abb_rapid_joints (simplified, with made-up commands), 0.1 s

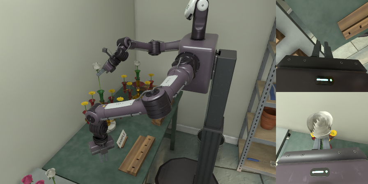R joints 76 1 -64 77 -68 -57 -58, 631 131 438, 74 21 -64, 27 -96 0, 4. L joints 75 87 -96 88 -69 0 -130, 376 541 191, 0 0 -100, -66 -75 0, 12. Torso joints 851. Base. Camera -72 1105 984, 35 -79 -51, -92 -39 -3
T_ROB_R: MoveAbsJ [76.3,1.4,-63.8,77.4,-68.4,-57.2,-58.5], v10, fine, tool0;
T_ROB_R: g_MoveTo 4.5;
T_ROB_L: MoveAbsJ [74.7,86.7,-95.7,87.8,-68.8,-0.2,-130.1], v10, fine, tool0;
T_ROB_L: g_MoveTo 12.5;
Set_torso [850.9];
Set_base [0.0,0.0,0.0];

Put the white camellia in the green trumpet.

T_ROB_R: MoveAbsJ [76.0,1.5,-64.4,77.5,-67.6,-57.2,-58.8], v30, fine, tool0;
T_ROB_R: g_MoveTo 7.0;
Set_base [0.0,0.1,0.0];
